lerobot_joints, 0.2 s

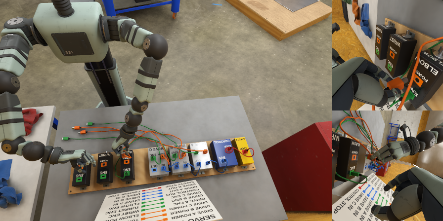R joints 97 -3 4 43 -60 -11 -91, 649 51 1026, 62 46 -63, -45 87 19, 20, tips 12 16 104, 12 62 105, 5 36 62, -8 34 55. L joints 117 32 25 96 -3 -1 -123, 591 182 964, 57 16 -80, -8 99 14, 6, tips 13 -27 104, 13 -53 105, 6 -38 53, -8 -36 47. Torso joints 814. Base. Camera 828 319 1778, -48 9 -87, 12 99 4
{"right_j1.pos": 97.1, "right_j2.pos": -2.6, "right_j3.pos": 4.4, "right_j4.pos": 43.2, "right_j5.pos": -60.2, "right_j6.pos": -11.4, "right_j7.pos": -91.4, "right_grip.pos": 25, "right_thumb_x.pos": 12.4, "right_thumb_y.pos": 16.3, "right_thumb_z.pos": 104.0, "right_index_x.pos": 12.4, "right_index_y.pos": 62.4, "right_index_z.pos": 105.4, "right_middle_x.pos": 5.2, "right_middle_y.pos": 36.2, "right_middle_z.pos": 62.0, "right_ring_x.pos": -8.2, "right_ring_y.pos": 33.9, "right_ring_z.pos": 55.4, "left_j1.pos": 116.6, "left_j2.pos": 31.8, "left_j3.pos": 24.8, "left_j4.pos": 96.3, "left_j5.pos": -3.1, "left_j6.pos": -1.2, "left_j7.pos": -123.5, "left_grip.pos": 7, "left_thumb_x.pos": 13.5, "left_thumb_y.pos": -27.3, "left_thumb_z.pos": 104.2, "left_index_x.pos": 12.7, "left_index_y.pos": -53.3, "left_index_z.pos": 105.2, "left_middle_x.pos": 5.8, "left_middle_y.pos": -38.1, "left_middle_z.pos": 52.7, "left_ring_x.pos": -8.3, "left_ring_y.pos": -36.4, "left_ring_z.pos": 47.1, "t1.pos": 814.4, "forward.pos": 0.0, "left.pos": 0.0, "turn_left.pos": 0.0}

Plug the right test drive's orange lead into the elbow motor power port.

{"right_j1.pos": 96.8, "right_j2.pos": -2.6, "right_j3.pos": 4.4, "right_j4.pos": 42.9, "right_j5.pos": -60.2, "right_j6.pos": -11.5, "right_j7.pos": -91.4, "right_grip.pos": 25, "right_thumb_x.pos": 12.4, "right_thumb_y.pos": 16.4, "right_thumb_z.pos": 104.0, "right_index_x.pos": 11.9, "right_index_y.pos": 62.4, "right_index_z.pos": 105.7, "right_middle_x.pos": 4.8, "right_middle_y.pos": 36.7, "right_middle_z.pos": 61.6, "right_ring_x.pos": -8.2, "right_ring_y.pos": 33.8, "right_ring_z.pos": 55.4, "left_j1.pos": 111.7, "left_j2.pos": 31.3, "left_j3.pos": 23.4, "left_j4.pos": 92.5, "left_j5.pos": -9.7, "left_j6.pos": -0.4, "left_j7.pos": -132.2, "left_grip.pos": 0, "left_thumb_x.pos": 14.1, "left_thumb_y.pos": -36.5, "left_thumb_z.pos": 102.0, "left_index_x.pos": 14.7, "left_index_y.pos": -42.9, "left_index_z.pos": 102.2, "left_middle_x.pos": 5.8, "left_middle_y.pos": -38.1, "left_middle_z.pos": 52.7, "left_ring_x.pos": -8.2, "left_ring_y.pos": -36.4, "left_ring_z.pos": 47.1, "t1.pos": 814.4, "forward.pos": 0.0, "left.pos": 0.1, "turn_left.pos": 0.0}
